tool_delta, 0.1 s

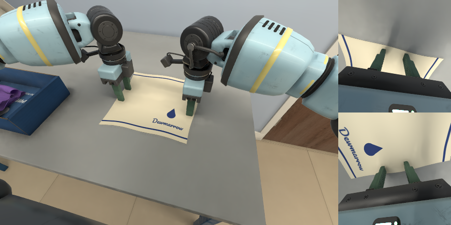R 69 357 329, 0 100 1, 25 -1 97, 47. L -151 357 390, 0 100 0, 24 0 97, 46. Base. Head 14 50. Camera 371, 0 77 64, 100 0 0

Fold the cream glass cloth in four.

R500501503500500500501 L500500504 B500500500 E500500
